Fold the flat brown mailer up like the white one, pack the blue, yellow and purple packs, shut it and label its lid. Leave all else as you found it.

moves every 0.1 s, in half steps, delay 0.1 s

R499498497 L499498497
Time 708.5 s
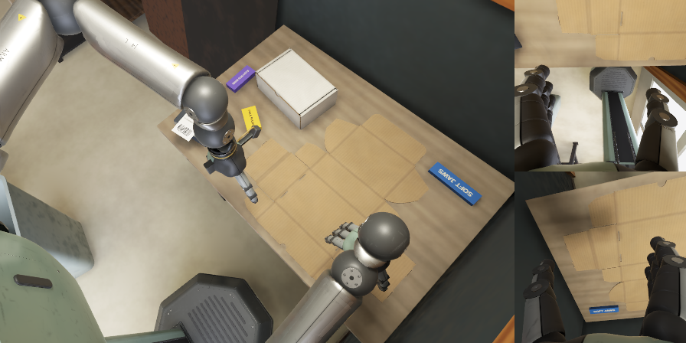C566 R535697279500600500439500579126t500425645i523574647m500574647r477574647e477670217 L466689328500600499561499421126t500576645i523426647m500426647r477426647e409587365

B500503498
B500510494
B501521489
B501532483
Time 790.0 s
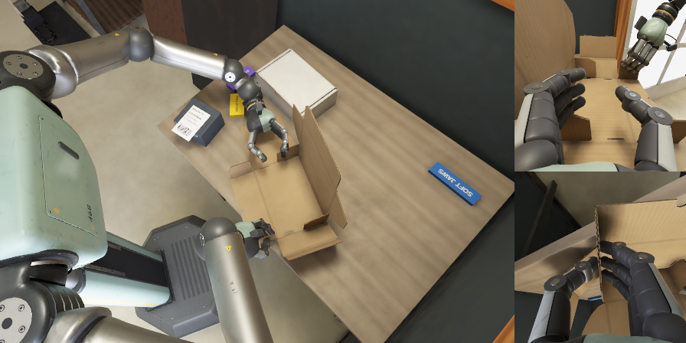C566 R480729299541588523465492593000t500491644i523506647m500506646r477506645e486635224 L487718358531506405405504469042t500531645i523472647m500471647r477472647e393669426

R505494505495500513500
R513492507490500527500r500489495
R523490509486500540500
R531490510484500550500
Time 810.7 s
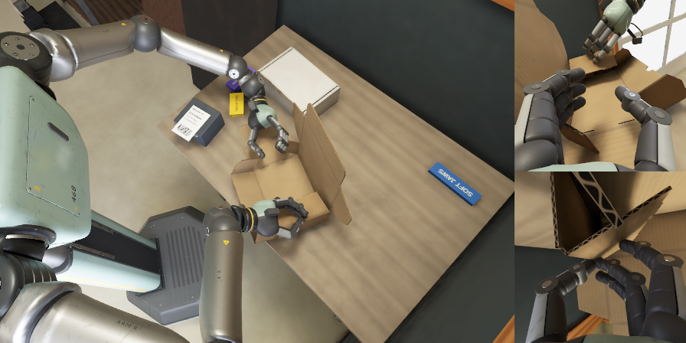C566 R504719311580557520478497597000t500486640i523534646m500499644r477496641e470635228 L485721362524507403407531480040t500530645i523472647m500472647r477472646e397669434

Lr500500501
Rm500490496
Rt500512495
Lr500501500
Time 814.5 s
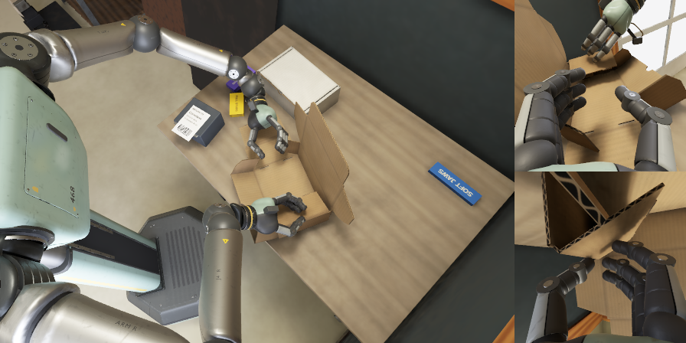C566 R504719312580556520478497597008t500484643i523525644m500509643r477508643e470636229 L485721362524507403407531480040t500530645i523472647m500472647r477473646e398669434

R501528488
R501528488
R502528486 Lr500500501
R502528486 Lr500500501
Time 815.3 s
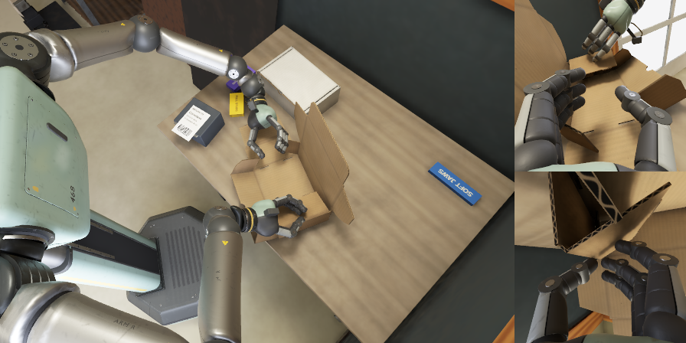C566 R504719311580556521478496597004t500488641i523528645m500509643r477508642e470633229 L485721362524507403407531480040t500530645i523472647m500472647r477471647e398669434

hold
hold
Lr500501500
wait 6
Lr500502500
hold
Lr500502499
Lr500501499
hold
hold
hold
hold
hold
Lr500500501
hold
hold
R501530490507500505500
R501532488523500509500
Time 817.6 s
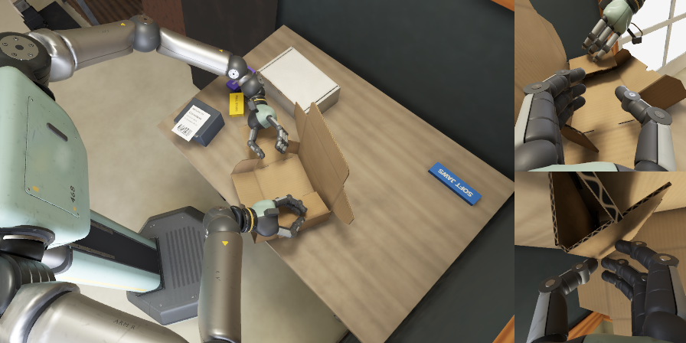C566 R504719311580556523478492597002t500489641i523528646m500509643r477508642e471630230 L485721362524507403407531480040t500530645i523472647m500472647r477471647e398669434

R499534488521500509500t500511495
R497540494t500505499i500486498m500502501r500502501
R494546499490498503500t500499501i500488498m500505501r500504501e502540504
R492552501476498501500t500495503i500490499m500507502r500506502e497572492
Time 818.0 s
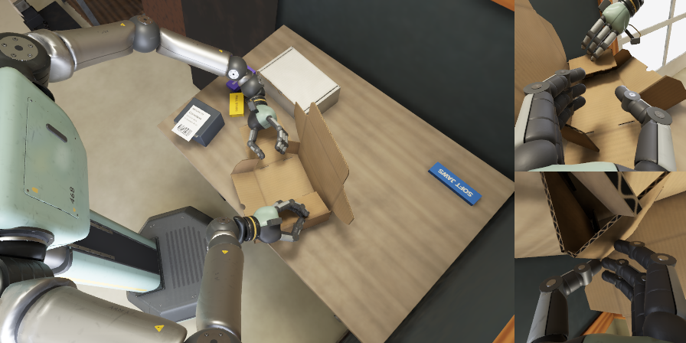C566 R505719310580554527479482596000t500492638i523527646m500510643r477509643e472623232 L485720362524507403407531480040t500530645i523472647m500472647r477472647e398669434

R494558501468498500500t500492504i500493499m500507502r500507502e496586498 Lr500500499
R494564497462496499500t500491504i500494500m500506502r500507502e495590505
R506504501500500500500
hold
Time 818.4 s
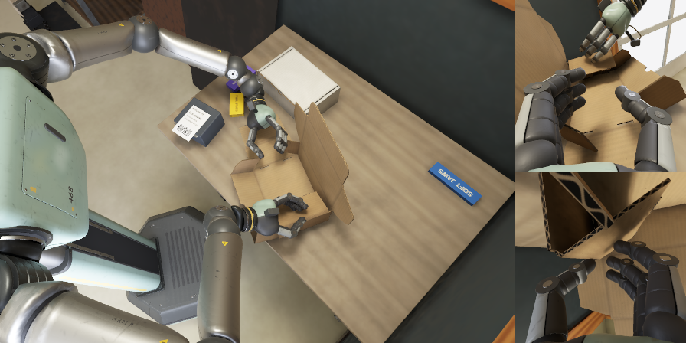C566 R504719312581555523480490597017t500483642i523525645m500517646r477516645e471631229 L485721362524507403407531479040t500530645i523472647m500472647r477471646e397669434

Rt500499501r500501501
Rt500500501
hold
R499506494
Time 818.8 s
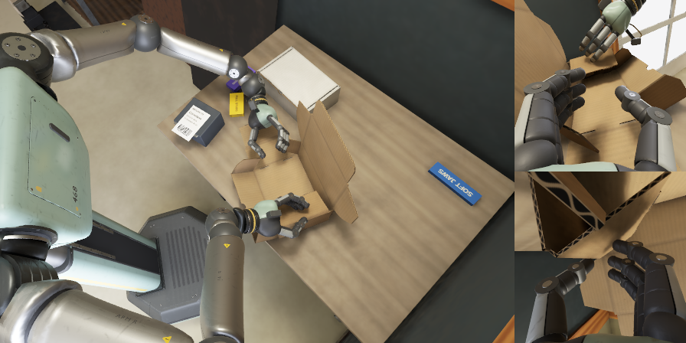C566 R505719312581554524480488597018t500483643i523525646m500518646r477517646e471630230 L485720362524507403407531480040t500530645i523472647m500472647r477470646e397669435

Lr500502501
L498498496
L501488490497498508500
L504480486496494514500r500503500
L504482486494492517500r500501500
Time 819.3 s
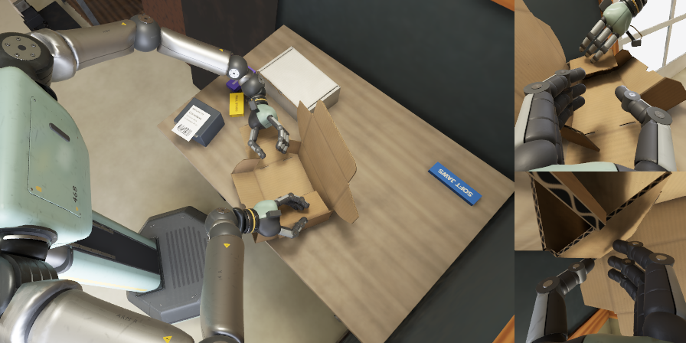C566 R505719312581554523480488597018t500483643i523525646m500518646r477517646e471630230 L486719361525507403406528478040t500530645i523472647m500472647r477472647e396669435

L505488489493490521500
L505492489493488523500r500499500
L505494489493490521500
L503500490494492519500
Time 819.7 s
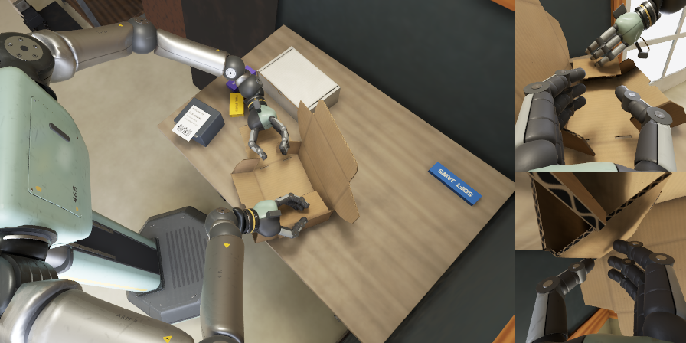C566 R505719312581554523480488597018t500483643i523525647m500518646r477517646e471630230 L487716359531507405405511470040t500530645i523472647m500472647r477472647e392672435

L503506492496494514500
L501514494
L498518498500498502500
L496518500r500500499
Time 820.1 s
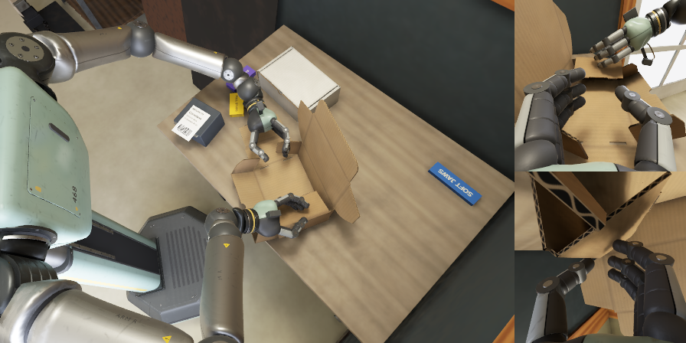C566 R505719312581554523480488597018t500483643i523525647m500518646r477517646e471630230 L488717357534507406406504467040t500530645i523472647m500472647r477472647e392674434

hold
hold
hold
Lr500498500
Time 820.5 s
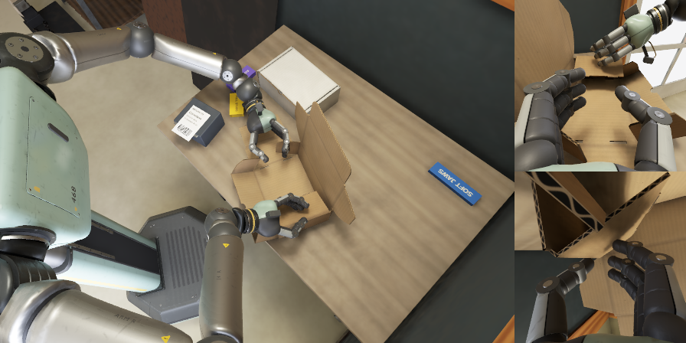C566 R505719312581554523480488597018t500482643i523525646m500518646r477517646e471630230 L488718357534508406406505466040t500530645i523472647m500472647r477473646e391674434

L498506504499502506500
L494492517505502509500r500498501
L490478535515500510500
L485474561529500513500
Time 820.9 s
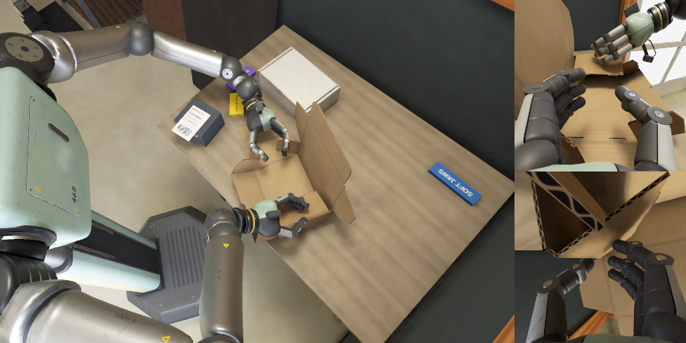C566 R505719312581554524480488597018t500482643i523525646m500518646r477517646e471630230 L488717360534513407406503466040t500530645i523472647m500472647r477471646e390670438

L481486574539502515500e495424542
L484514563539502515500r500501500e507438525
L494534536533500512500e519466508
L504542498523500509500
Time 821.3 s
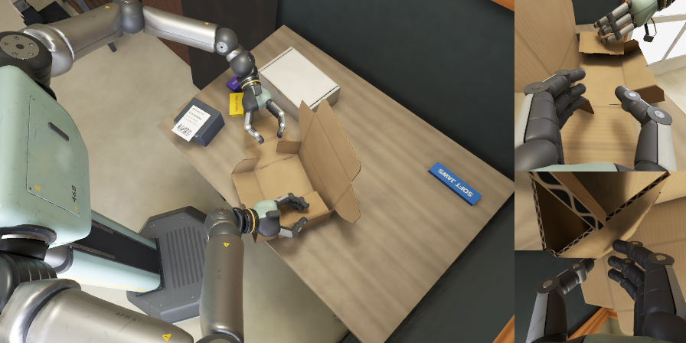C566 R505719312581554523480488597018t500482643i523525646m500518646r477517646e471629231 L485717374531540414406502467040t500530645i523472647m500472647r477471647e389658444

L514534467514500504500
L518518448
L519504440
L520498436
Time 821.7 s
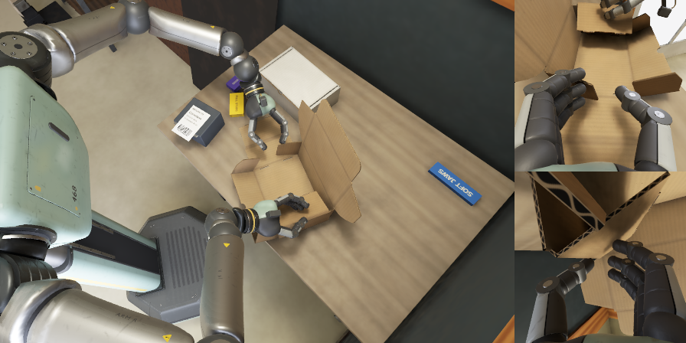C566 R505719312581554523480488597018t500482643i523525646m500518646r477517646e471629231 L488724367530548418406502467040t500530645i523472647m500472647r477471647e395661440

L519498438
L519498444m500499500
L512498463500500500500
L496496502
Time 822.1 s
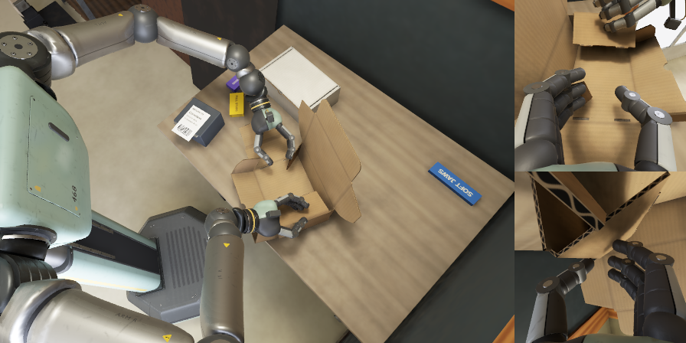C566 R505719312581554523480488597018t500482643i523525646m500518646r477517646e471629231 L492724355530548418406502467041t500530645i523472647m500472647r477471647e400664436

L480494536498500500500
L474488551494500497500
L474476547487500494500e469488524
L483458526477500493500
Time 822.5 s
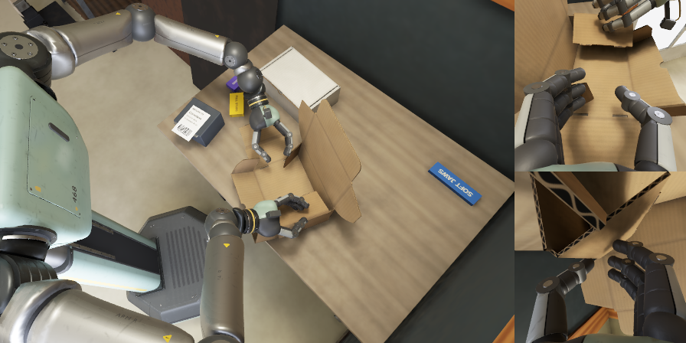C566 R505719312581554523480488597018t500483643i523525646m500518646r477517646e471629231 L488722362530545416406502467041t500530645i523472647m500471647r477471647e394661441

L492450503471500490500
L498466486469500488500
L503488478471500489500
L506508470473500491500
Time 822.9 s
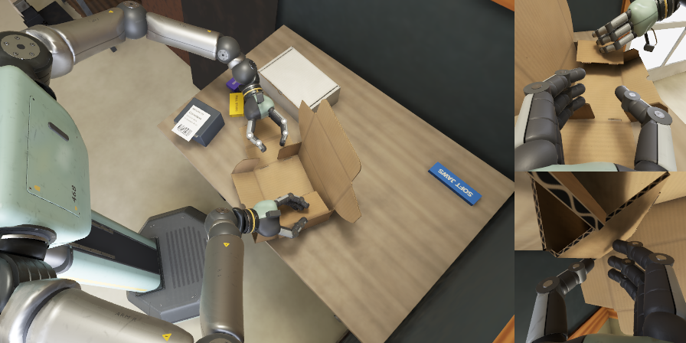C566 R505719312581554523480488597018t500483643i523525646m500518646r477517646e471629231 L487713363533524409406502467041t500530645i523472647m500471647r477471647e390666440

L506518470477500491500
L503522476483500494500
L502520486488500497500
L499520494
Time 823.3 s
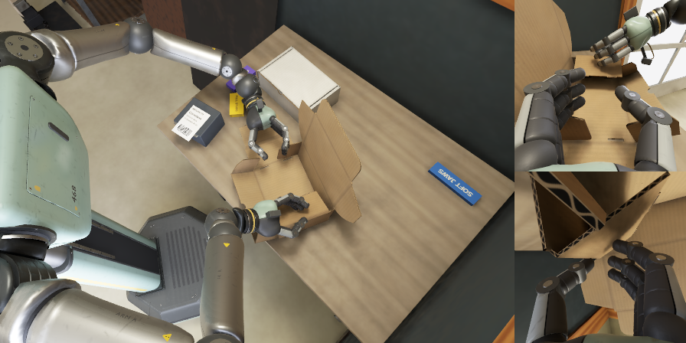C566 R505719312581554523480488597018t500483643i523525647m500518646r477517646e471629231 L488716358534508406406502466041t500530645i523472647m500471647r477472647e391673434

L498524498
Lr500497500
Lr500494500
hold
